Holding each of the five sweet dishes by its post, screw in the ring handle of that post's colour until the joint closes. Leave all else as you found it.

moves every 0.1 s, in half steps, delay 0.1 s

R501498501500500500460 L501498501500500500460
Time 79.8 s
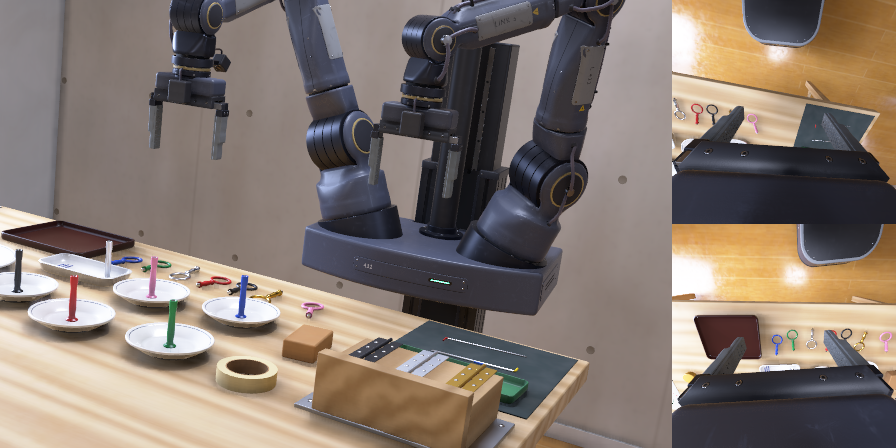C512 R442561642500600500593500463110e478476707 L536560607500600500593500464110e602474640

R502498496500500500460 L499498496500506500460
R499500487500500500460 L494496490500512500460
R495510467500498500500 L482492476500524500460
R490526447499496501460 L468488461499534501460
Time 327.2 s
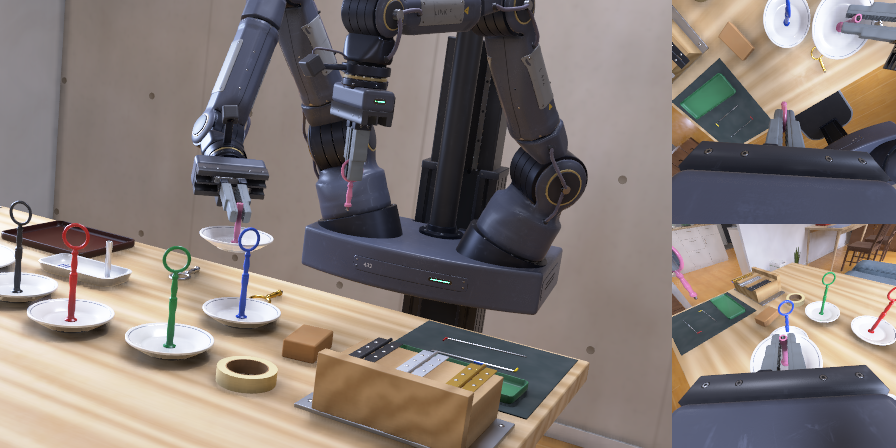C512 R476573583532538413406499465009e473484672 L512553578500600500460500592004e565485635

R598500472500462500500e515514457 L460498503
R578500473500468500500 L446498505
R556498482500474500500 L442500507
R533498492500484500500 L449500506
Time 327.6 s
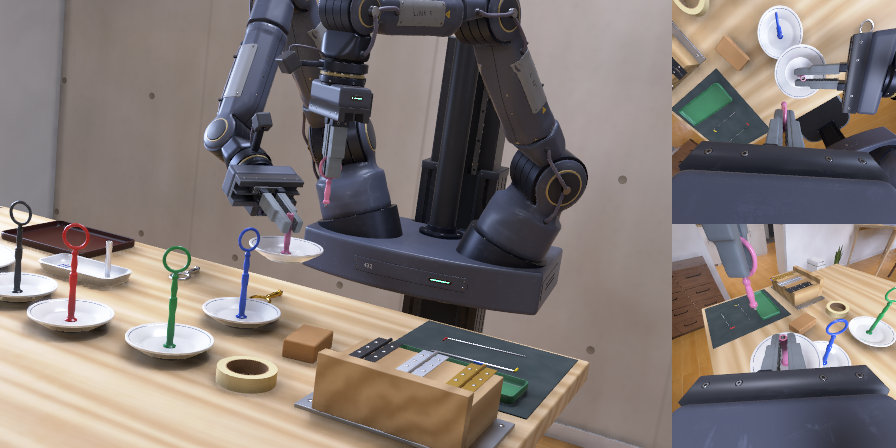C512 R495574578554538425419499441009e476486664 L501553579500600500460500592004e557491633

R516498497500492500500 L466500504
L483500502
L496500501
hold
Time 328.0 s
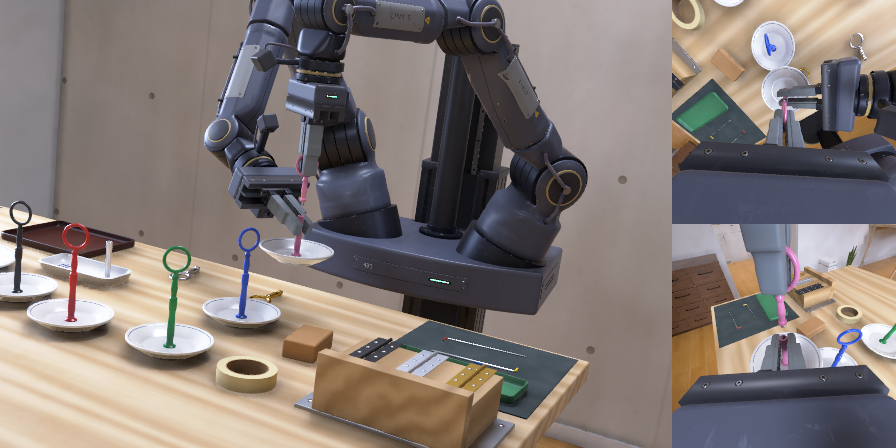C512 R497574577557538427422499438009e476487663 L496554579500600500460500592004e554494632

hold
L503500503
L503504506
L503508506
L503510503
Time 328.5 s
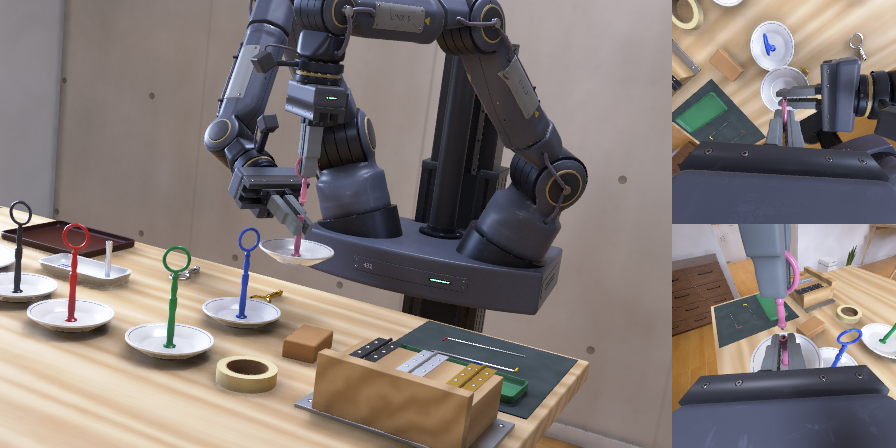C512 R497574577557538427421499438009e476487663 L496555579500600500460500592004e554494633

R504498502 L503510503
L503510503
L503510503
L503508500
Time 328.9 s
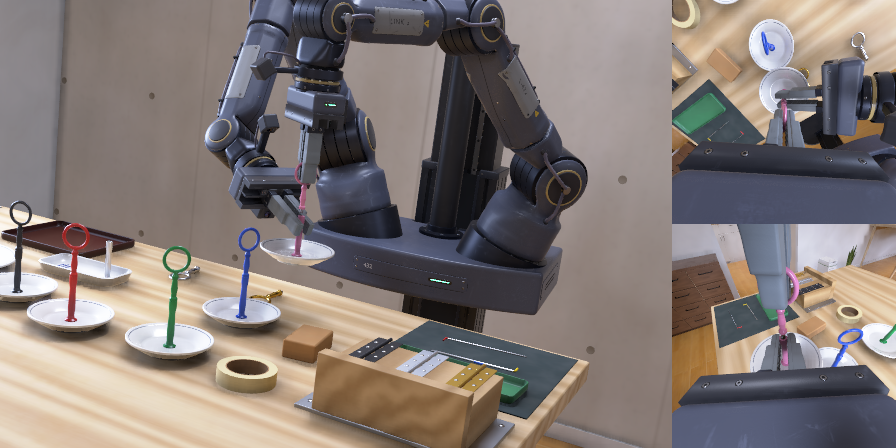C512 R497574577557538427421499438009e476487663 L496557580500600500460500592004e554494633

L503508500
L501508501
L501506501
R501498501 L501498501
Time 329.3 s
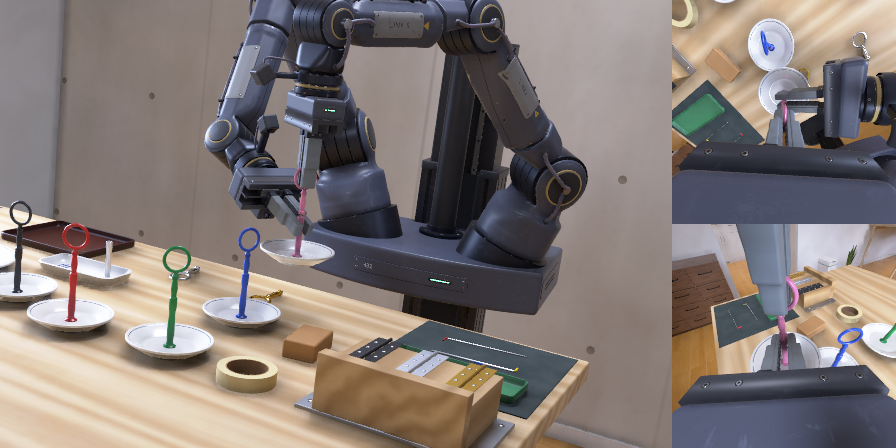C512 R497574577557538427421499438009e476487663 L496559580500600500460500592004e554494633

hold
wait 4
L504500502
L503500500500506500500
L503500500500546500500
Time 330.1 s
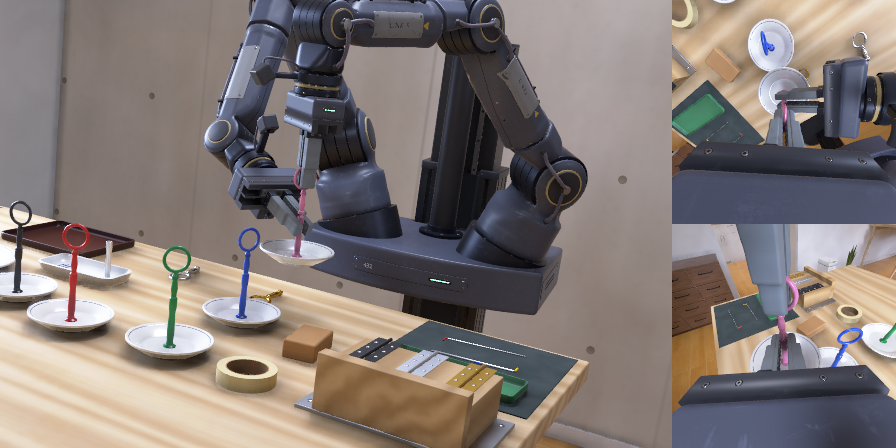C512 R497574577557538427421499438009e476487663 L496559580500600500461500592004e554494633

L503500500500590500500
L504500502500610500500
L504500502500616500500
L503500503500618500500
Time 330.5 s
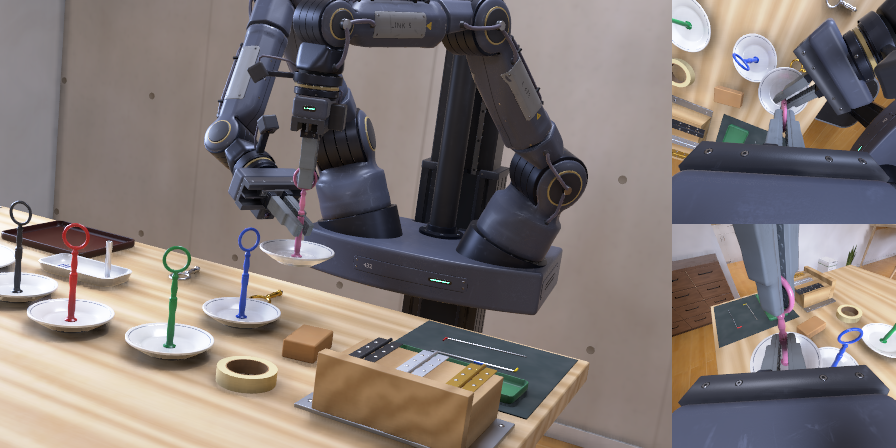C512 R497574577557538427421499438009e476487663 L496559580500600500530500595004e556493630

L501500501500620500500
L503500503500618500500
L504500502500616500500
R503496500 L503500503500616500500
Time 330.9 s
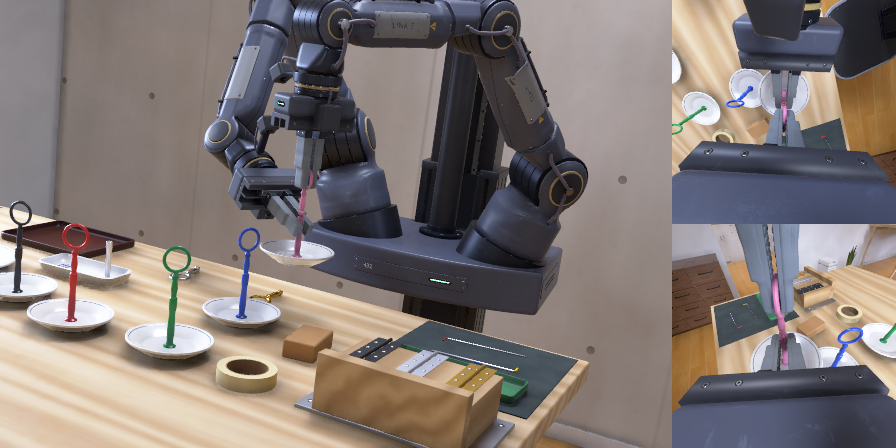C512 R497574577557538427422499438009e476487663 L496559579500600500587501550004e559493627

L503500503501616499500
L503500503500620497500
L503500503500618500500
L504500502500616500500
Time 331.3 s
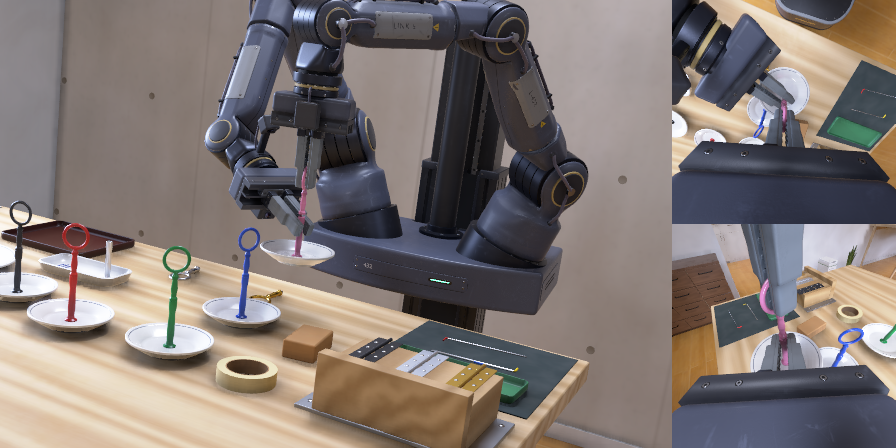C512 R497574577557538427422499438009e476487663 L496559579500600499595500469004e561494623

L504502502501616499500
L504502502500618497500
L504500502500616497500
L505500503501616499500
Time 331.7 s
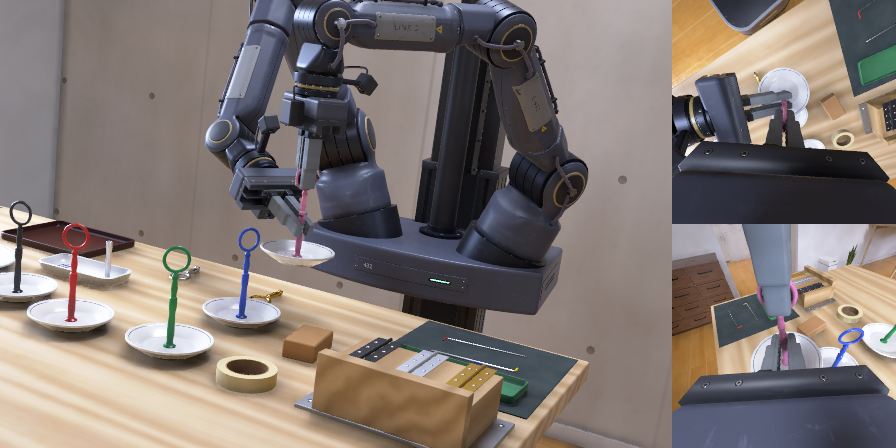C512 R498574577557539427422499438009e476487663 L495559579500600499531499405004e564495618

L504502502501616499500
L504502502500616500500
L504500502499616499500
L504500502499618499500
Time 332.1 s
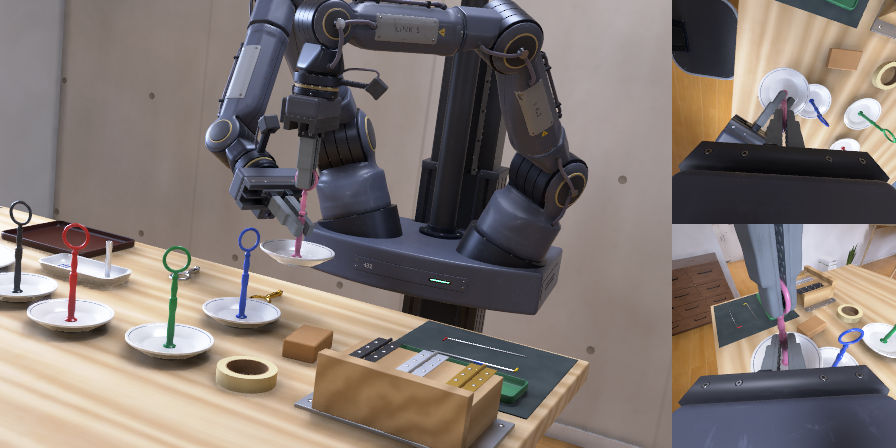C512 R497574577557539427422499438009e476487663 L495559580499600500451499413004e566497615

L504502502500618497500
L506502500500618497500
L504502499500616500500
L503500500500616500500
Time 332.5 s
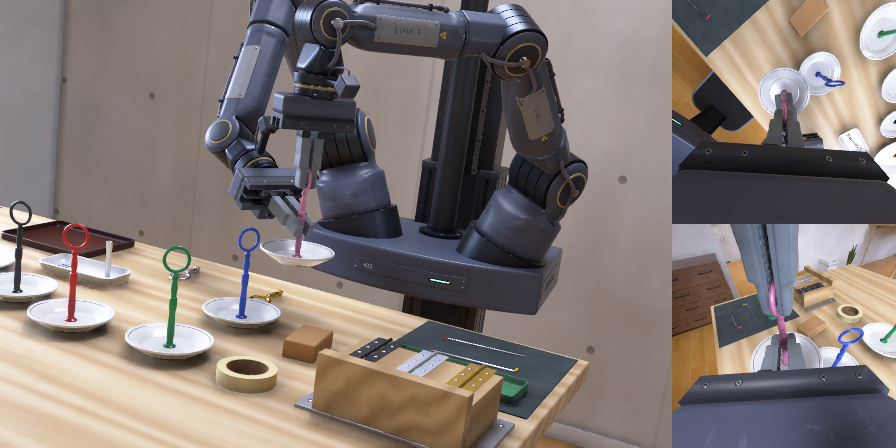C512 R497574577557539427421499438009e476487663 L496559580499600500402499479004e568499612

L503500500499616499500
L503500500499618499500
L504500502499610499500
L503498500500570500500
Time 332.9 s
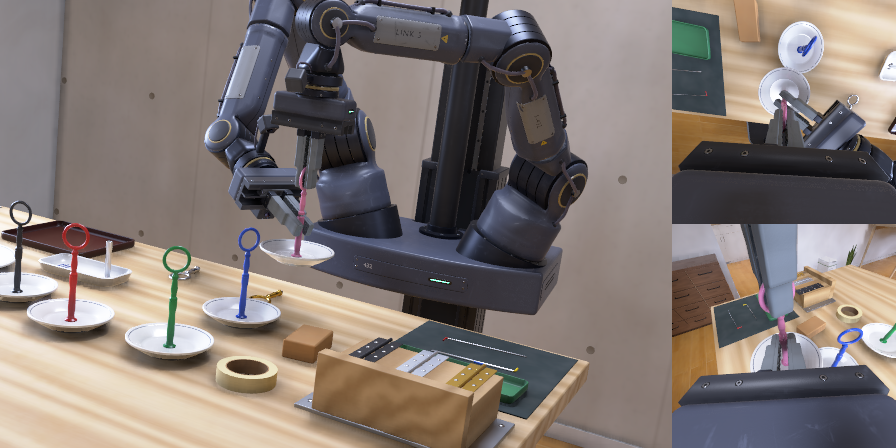C512 R497574577557538427421499438009e476487663 L496559580500600500418500557004e569501609

L503496500500528500500
L501494501
hold
hold
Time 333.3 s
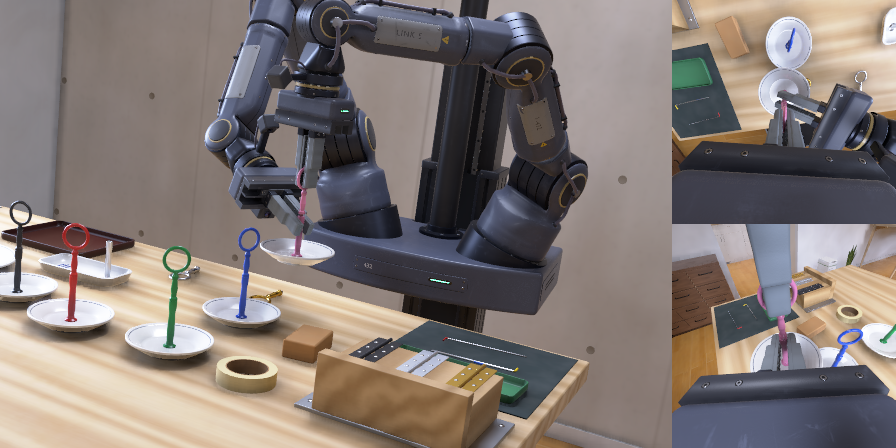C512 R497574577557538427421499438009e476487663 L496558580500600500425500567004e569501608

hold
L503498500500500500540
L503498500500500500540
L503498500500500500540
L503498500500498500539
hold
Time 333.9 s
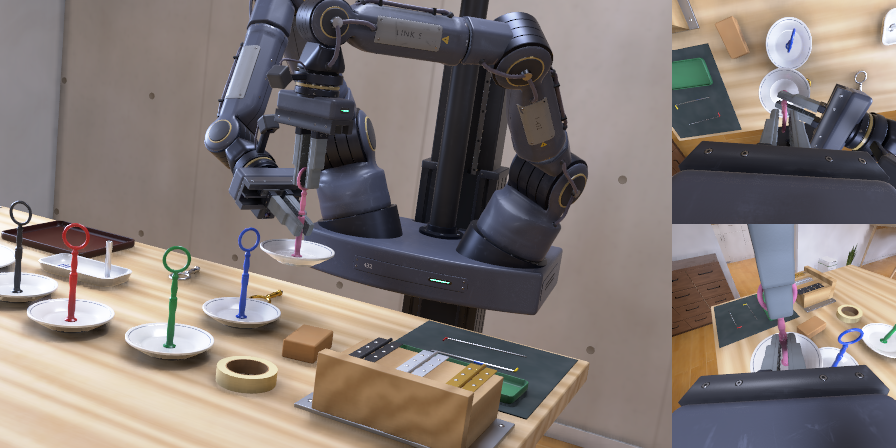C512 R497574577557538427421499438009e476487663 L496558579500600500425500567028e569501608

L503500503500500500500
hold
hold
hold
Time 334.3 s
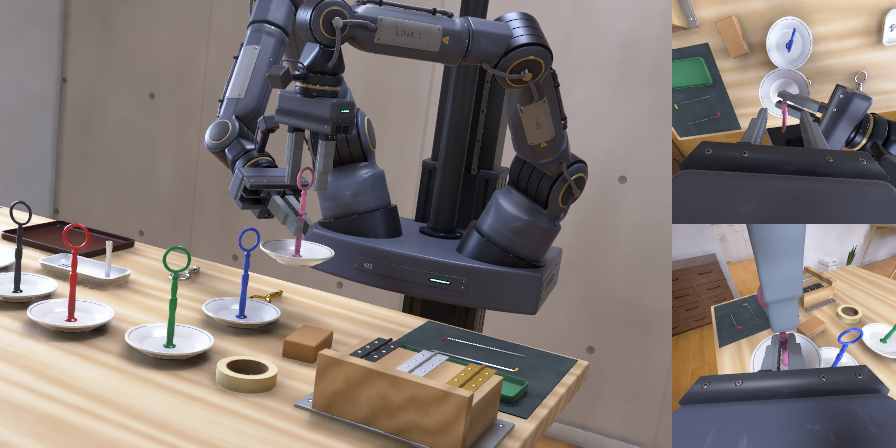C512 R497574577557538427421499438009e476487663 L496558580500600500425500566046e569501608

hold
L501500501500476500500
L501500501500430500500
L501498501500396500500
L501498501500386500500
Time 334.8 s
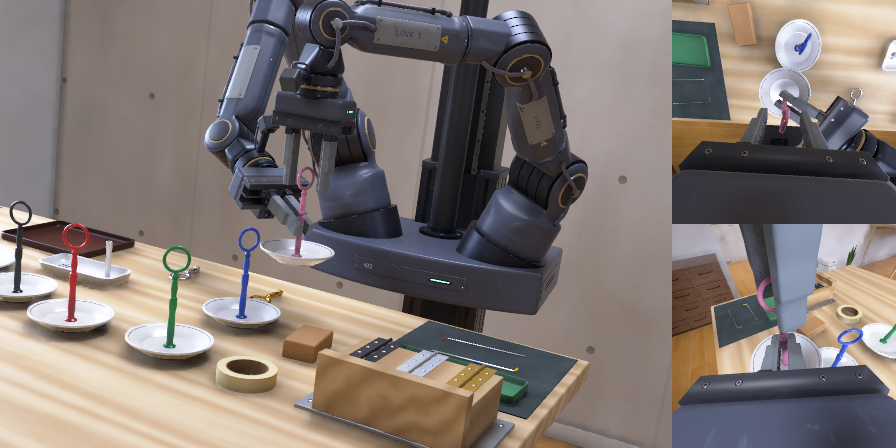C512 R497574577557538427421499438009e476487663 L496559579500600500405500531046e568500610

L501498501500382500500
L501498501500380500500
L503498503499382501500
L504498502499382501500
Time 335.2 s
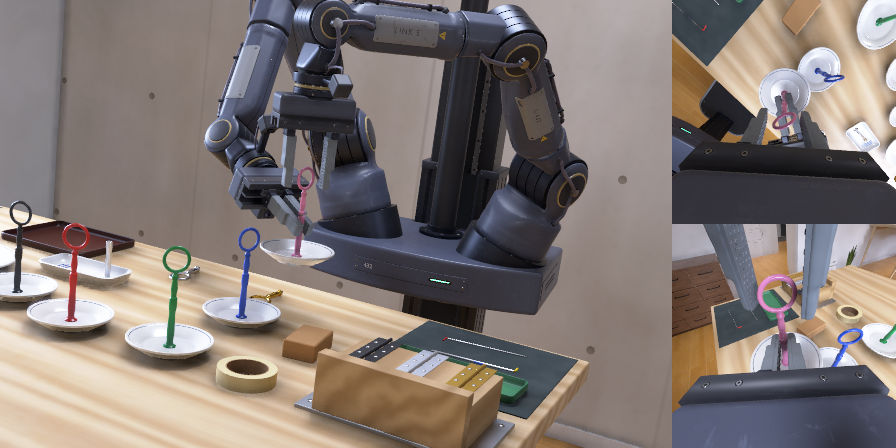C512 R497574577557538427421499438009e476487663 L496559580500600500413500450046e567498613

L504498502501382501500
L501498501501382501500
L501498501500384500500
L501498501500384500500
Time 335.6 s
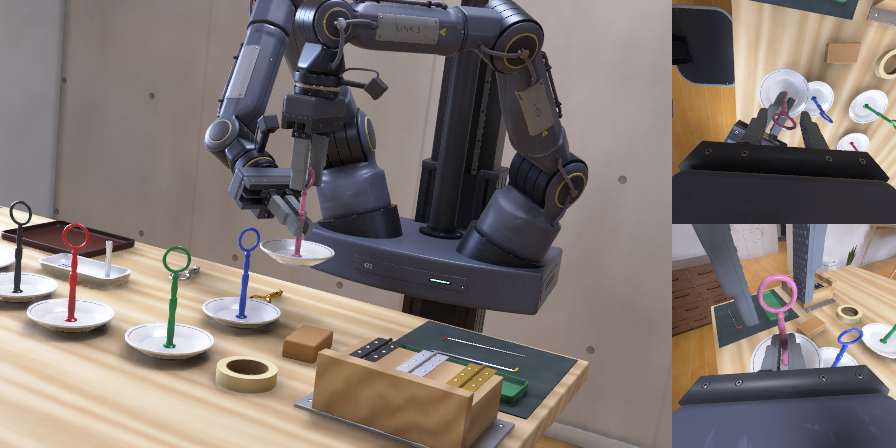C512 R497574577557538427421499438009e476487663 L496559580500600500469500405046e566497616

L501498501500382500500
L501498501500382500500
L503500503500382500500
L504500502501382501500
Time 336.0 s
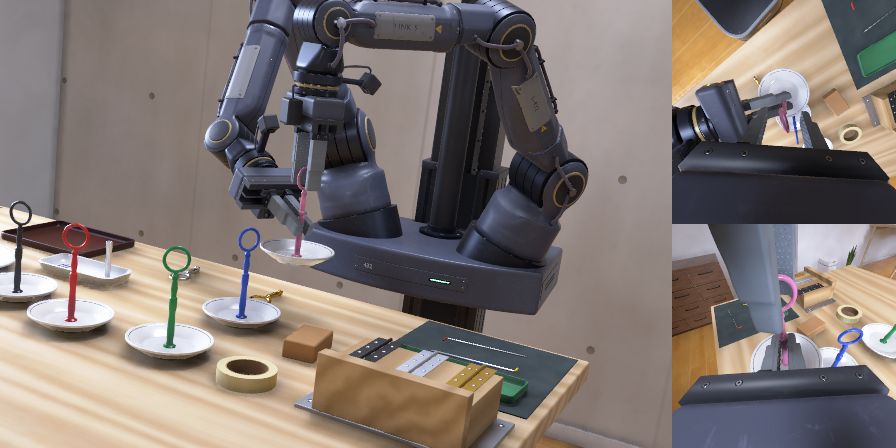C512 R497574577557538427421499438009e476487663 L496559580500600500559500419046e563495620

L504498502501384501500
L503498500500382500500
L501498501500384500500
L501498501500384500500
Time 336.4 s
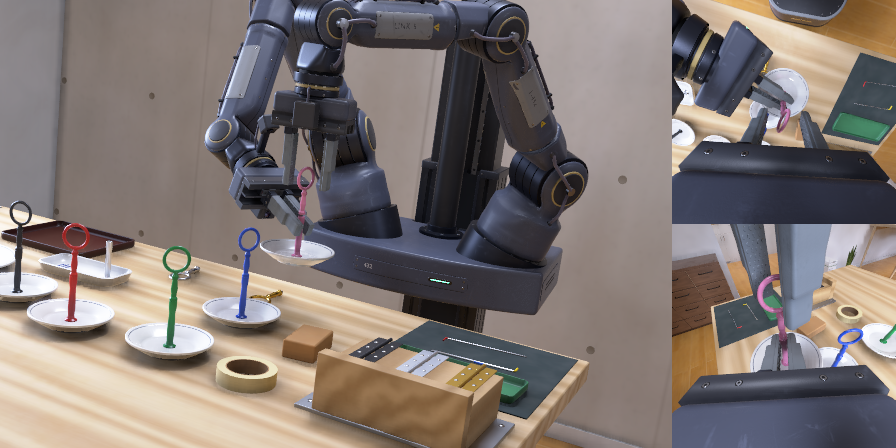C512 R497574577557538427421499438009e476487663 L496559579500600500599500489046e560494624

L503498503499384501500
L501498501499382501500
L501498501501380501500
L503500500501382501500
